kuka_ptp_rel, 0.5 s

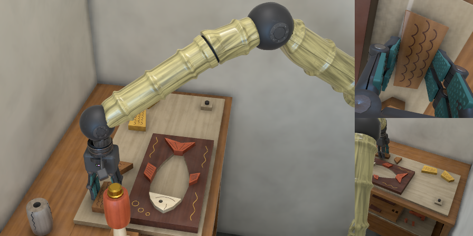R joints 130 12 -1 67 -8 -62 -63, 923 -384 49, 0 0 -100, 84 -55 0, 47. Torso joints 423. Base. Camera 1125 466 906, -36 -73 -58, -90 44 0

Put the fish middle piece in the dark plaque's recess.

PTP_REL {A1 1.87, A2 -0.30, A3 -0.35, A4 -0.25, A5 0.35, A6 -2.13, A7 1.33}
GRIP(38.4)
